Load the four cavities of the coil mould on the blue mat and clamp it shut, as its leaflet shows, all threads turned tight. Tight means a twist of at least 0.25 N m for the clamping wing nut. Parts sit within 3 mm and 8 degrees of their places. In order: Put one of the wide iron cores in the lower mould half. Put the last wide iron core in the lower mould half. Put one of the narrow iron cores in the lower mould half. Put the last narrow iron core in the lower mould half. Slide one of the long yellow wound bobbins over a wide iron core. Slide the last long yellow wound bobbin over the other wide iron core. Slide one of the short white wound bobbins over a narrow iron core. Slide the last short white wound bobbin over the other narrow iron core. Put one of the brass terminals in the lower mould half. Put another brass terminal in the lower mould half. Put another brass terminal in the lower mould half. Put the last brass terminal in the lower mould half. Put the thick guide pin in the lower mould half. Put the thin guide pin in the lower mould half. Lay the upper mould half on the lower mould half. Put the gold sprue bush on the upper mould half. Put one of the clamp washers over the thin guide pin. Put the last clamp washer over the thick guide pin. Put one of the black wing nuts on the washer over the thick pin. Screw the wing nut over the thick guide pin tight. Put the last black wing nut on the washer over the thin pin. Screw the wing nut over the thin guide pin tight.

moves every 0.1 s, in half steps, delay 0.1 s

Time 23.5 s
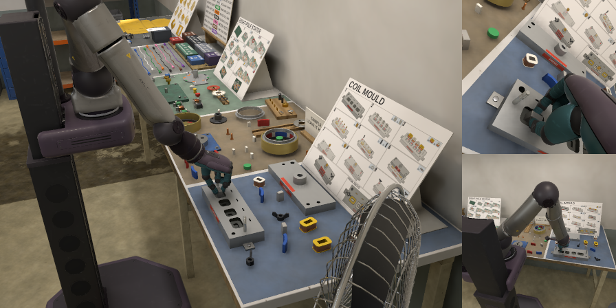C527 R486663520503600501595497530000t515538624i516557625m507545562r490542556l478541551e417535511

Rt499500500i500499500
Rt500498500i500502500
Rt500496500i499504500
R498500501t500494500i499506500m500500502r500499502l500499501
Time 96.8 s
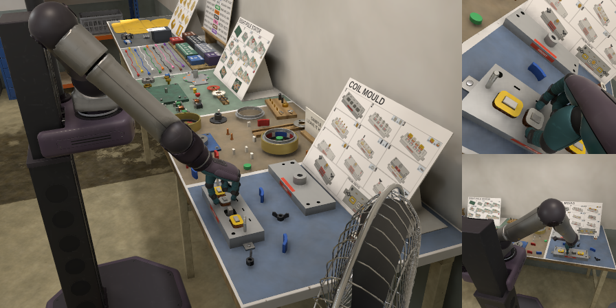C527 R490663509501600501594499533022t515521624i515572625m507544566r490541558l478541553e405547499

R499498503m500500506l501499503
R499494503m500501505r500500502
R499486503r500500502l500500502
R500472500502502499500t500502500r500500502
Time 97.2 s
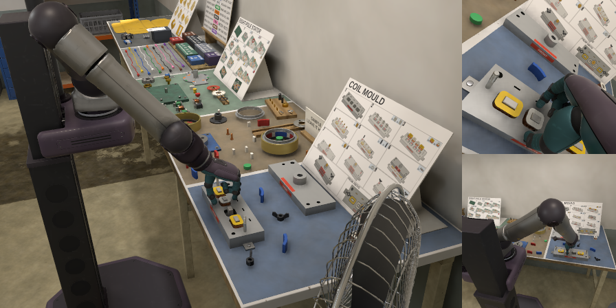C527 R490662509501600501594499533026t515517624i515573625m507544573r490540563l478540556e405546500

R508460497500504500500t500503500
R526460489500514500500r500500502l500500502
R552468480500524500500
R586480466500542500500l501500501
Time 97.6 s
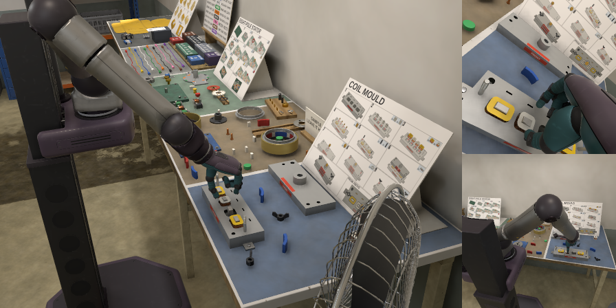C527 R492657508501600501596499529024t515520624i515573625m507544574r490540566l478539559e405543502

R613490454500554500500
R634496447500566500500
R645500441500570500500
R649500440498572501500
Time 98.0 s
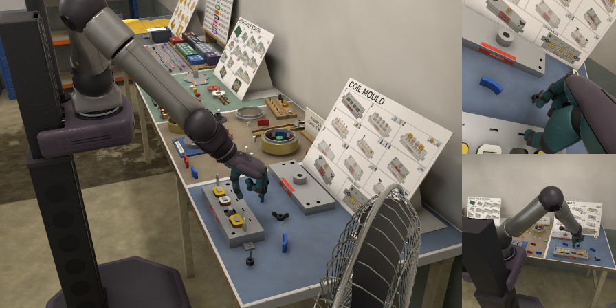C527 R510656501501600502600500499023t515520624i515573625m507544574r490540566l479539559e420540508

R649498440498572501500
R647496441497572499500
R647494441497572499500
R648492438496572499500e669604664
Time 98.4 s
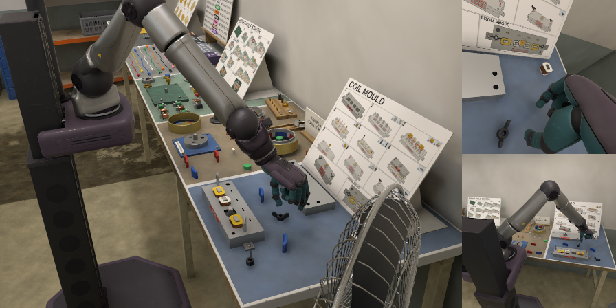C527 R536657489500600503589501455023t515520624i515573625m507544574r490540566l479539559e456545532

R650490439496572499500e652646646
R642490446496566499500e620668607
R627492456496560499500e587676555
R600504470496548499500
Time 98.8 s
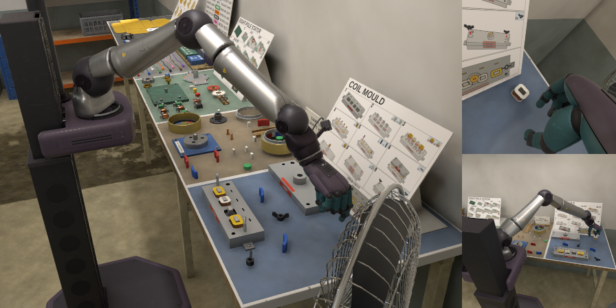C527 R557656479501600502569501428023t515520624i515573625m507544574r490540566l479539559e474562548

R571520479496536501500
R540530488
R519528493498510501500
R504518499
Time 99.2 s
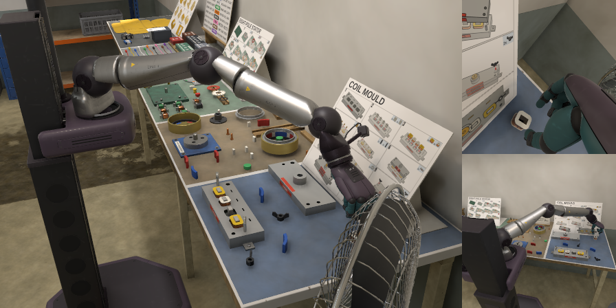C527 R569659475500600500554500416023t515520624i515573625m507544574r490540566l479539559e481587547

hold
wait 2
R498498501
hold
R498500501
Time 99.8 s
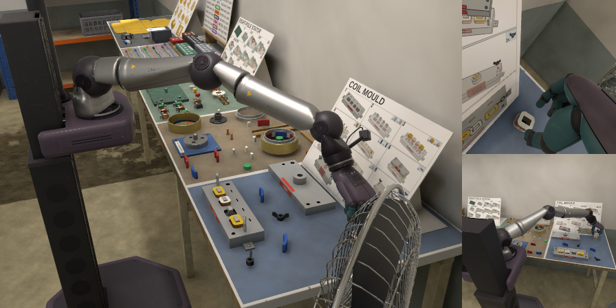C527 R570661475500600500553500415023t515520624i515573625m507544574r490540566l479539559e481588546

R497506499
R496514501
R496528501500502500500
R496538501
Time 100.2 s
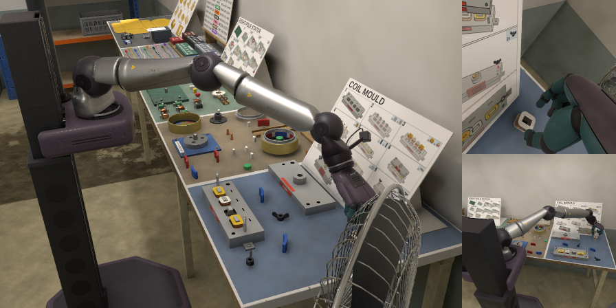C527 R570662475500600500553500415023t515520624i515573625m507544574r490540566l479539559e481589546

R496538501500504500500
R497530499
R498516501
hold
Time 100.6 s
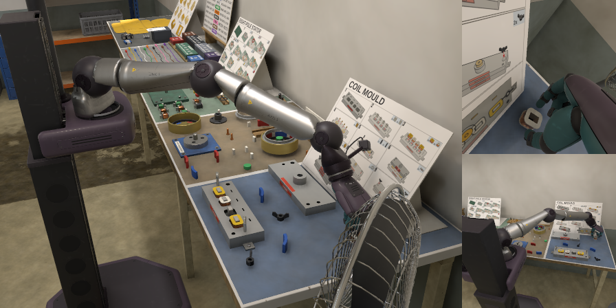C527 R569668475500600500552500414023t515520624i515573625m507544574r490540566l479539559e481594545

hold
hold
Rt500504500i500495500
hold
Rt500504500i500495500
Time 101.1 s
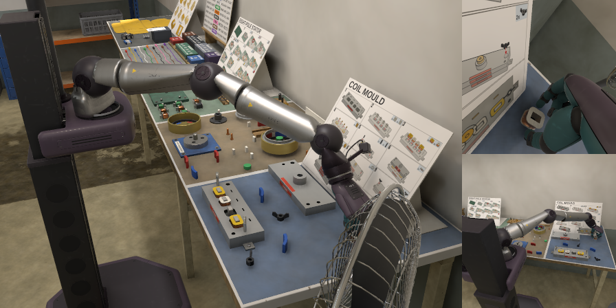C527 R570669475500600500552500414022t515521624i515572625m507544574r490540566l479539559e481595545

Rt500504500i500494500
Rt500504500
Rt500504500i500494500
Rt500501500i500498500
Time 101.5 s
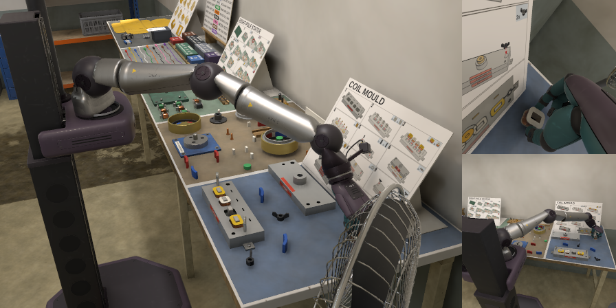C527 R570669475500600500552500414014t515526624i515566626m507544574r490540566l479539559e481595545

Rt500506499i501493498m500500499r500500499l500500499
Rt501511497i502488496m500500497r500500497l500500497
Rt501515496i502486495
R497494503m500500497r500500497
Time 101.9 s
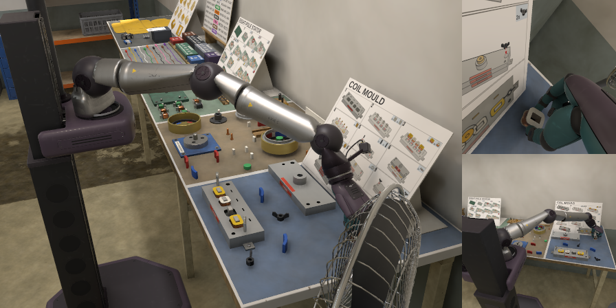C527 R570669475500600500552500414012t515527624i515564625m507544571r490540564l479539557e481595545

R497486503t501515496i502486496m500500497r500500497l501501498
R497470503m500500497l501501498
R492446503499496498500m500500497r500500497l501501498
R482426504499492498500m500500497l500500498
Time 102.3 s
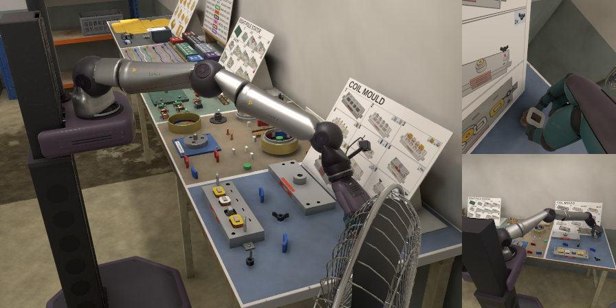C527 R569665475500600500552500415012t515527624i515564625m507544568r490540561l479540555e481591546

R459422510500480500500m500500497r500501497l500500498
R432430517500468500500
R399454527500450500500m500500497r500501498l500501498
R373476536500438500500
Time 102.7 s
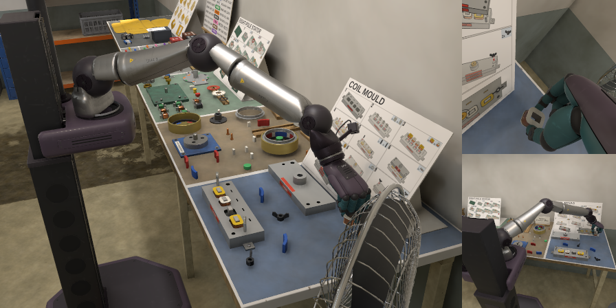C527 R561654477501600500564500423012t515527624i515564625m507544565r490541558l479541552e478570551

R356492544501430502500m500501498r500501498
R349498548501424502500
R348498551500420500500
R344494550500418500500e318426343
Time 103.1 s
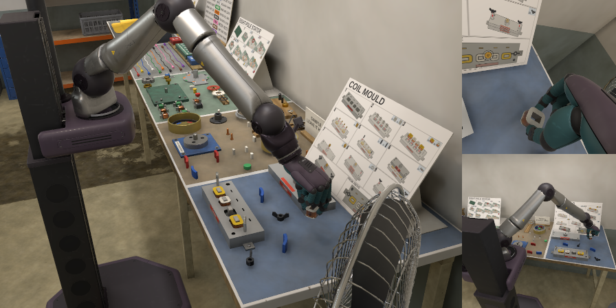C527 R540654483500600500586500450012t515527624i515564625m507545563r490542556l478541551e464549540

R339492549499416498500e316454361
R337492548501414497500
R342494546502416499500
R353496540504422499500
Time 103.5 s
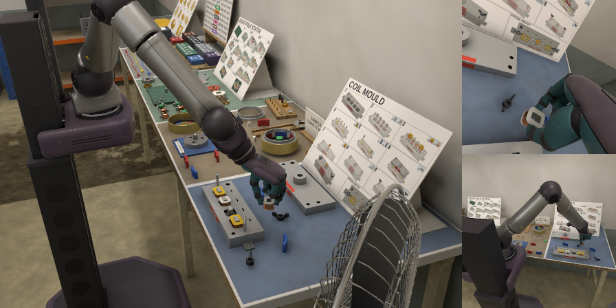C527 R515653492500600499600500494012t515527624i515564625m507545563r490542556l478541551e434539517

R378504534504436499500
R407514524504454499500
R439520515503472501500
R467520507503486501500
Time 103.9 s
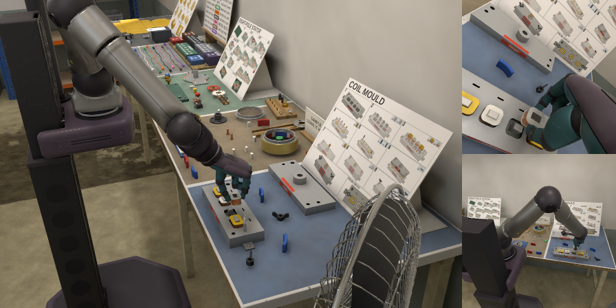C527 R495654498501600500595499530012t515527624i515564625m507545563r490542556l478541551e412539506

R487516505
hold
R498504501
hold
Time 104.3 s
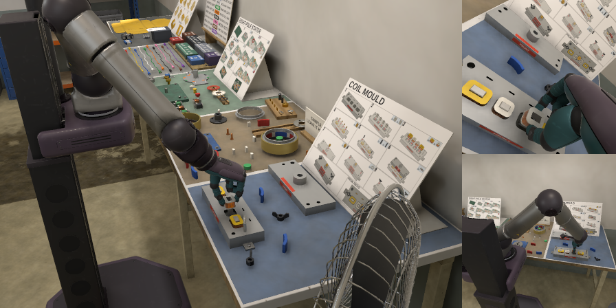C527 R494656498501600501595499533012t515527624i515564625m507545563r490542556l478541551e412541505

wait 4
R498498501
hold
hold
R498500501
R500500500
R500502500502498499500
R501504502
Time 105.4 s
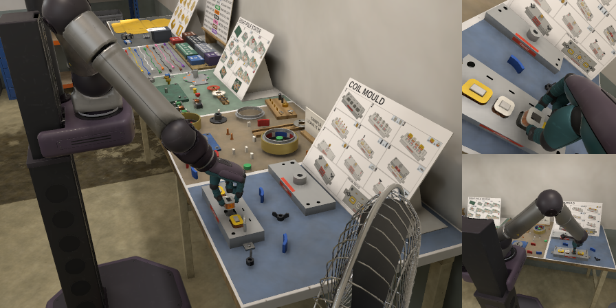C527 R493657498501600501595499532012t515527624i515564625m507545563r490542556l478541551e412541505

R501508502
R501510502
R498512501
R498514501
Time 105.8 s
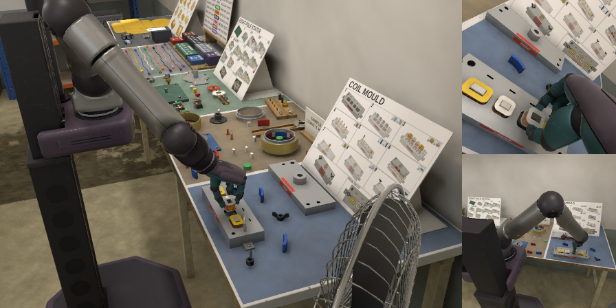C527 R494658498501600502594499533012t515527624i515564625m507545563r490542556l478541551e412542504

R498514501
R499514503
R499512503
R499512503
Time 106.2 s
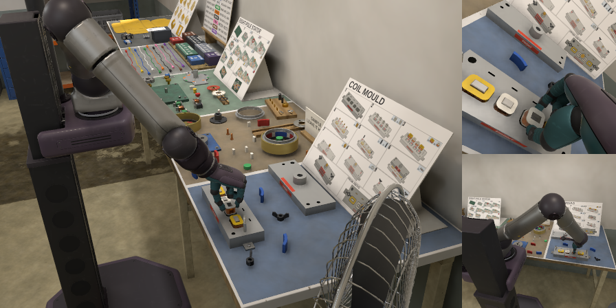C527 R494661498501600502594499533012t515527624i515564625m507545563r490542556l478541551e412544502

R499512503
R498514501
R498514501
R500510500
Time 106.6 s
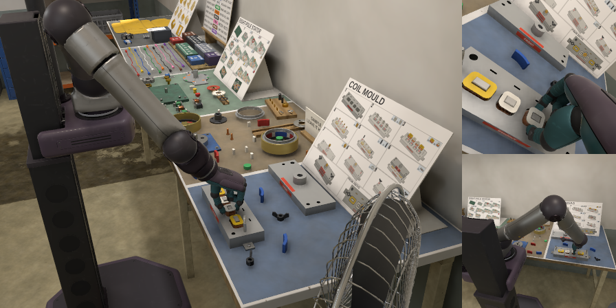C527 R494663498501600502594499533012t515527624i515564625m507545563r490542556l478541551e412546501

R499498503
hold
hold
hold
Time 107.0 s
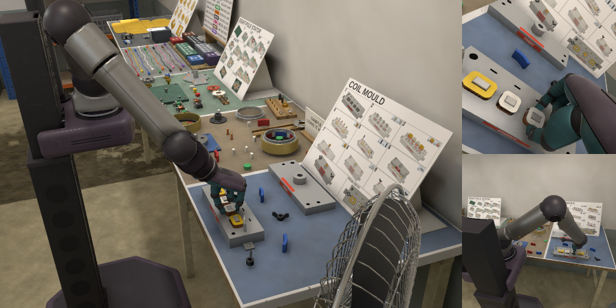C527 R494663498501600502594499533012t515527624i515564625m507545563r490542556l478541551e412546501

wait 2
Rt501511497i502489497r500501500
R500500500t500504499i500496499
Rt500499500i500501500r500499500
Rt500497500i500503500r500499500
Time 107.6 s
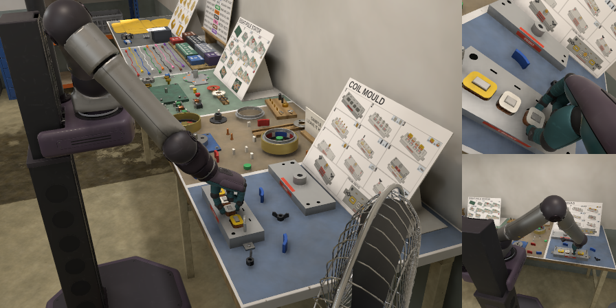C527 R494663498501600502594499533013t515527624i515565626m507545563r490543556l478541551e412546501

Rt500495500i500505500
Rt500493500i500508500m500499505r500500503l500499501
Rt500493500i500508500m500499506r500499504l500498505
Rm499500506r500499507l500499504
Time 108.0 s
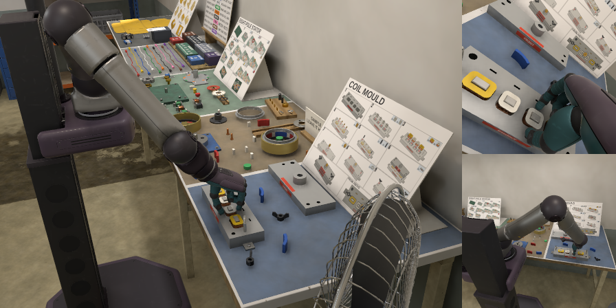C527 R494663498501600502594499533021t515521624i515571626m507544565r491541558l478541552e413546501

R499498503t500496500m499500506l500499503
R499494503t500500501i500499500m500499506r499500505l501499505
R499486503t500506500i500494499m500499503l501499503
R499470503t501513498i501488498m500500499r500500499l501500500
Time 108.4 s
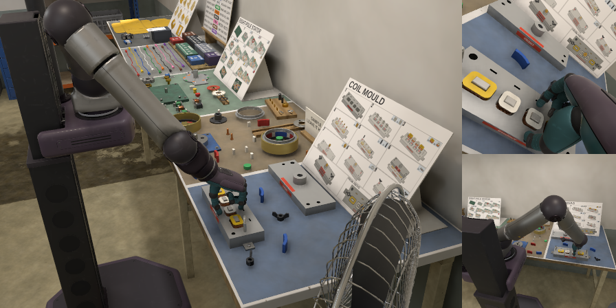C527 R494663498501600502594499533026t515518624i515574625m506543573r490540565l479539558e413546501

R500454506t501516497i502486497m500500497r500500497l501500497
R502446525500502500500t500497501i500503501m500500502r500500501l500500501
R506448549t499492502m500500502r500500502l500500502
R512464585503504501500m500500502l500500502
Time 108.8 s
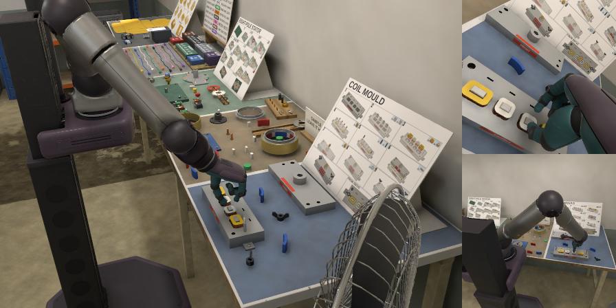C527 R494656499501600502594499533013t515527624i516567625m506543573r490540565l479539558e412541504

R519480614m500500501r500500501l500500501
R523492640504504501500
R527496656504504501500
R527498662504506501500
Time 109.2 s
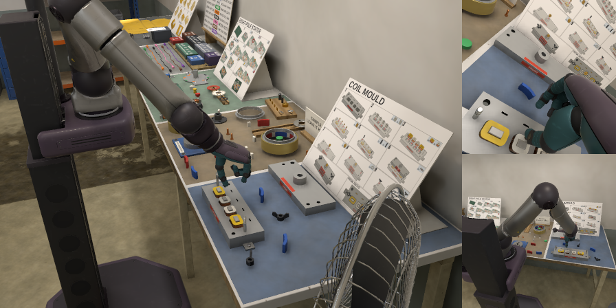C527 R498653521500600504595498530021t515521625i515572626m506543574r490540566l479539559e415535511

R527498664504506501500
R525500665504506501500
R526500667504506501500
R526498667504506501500
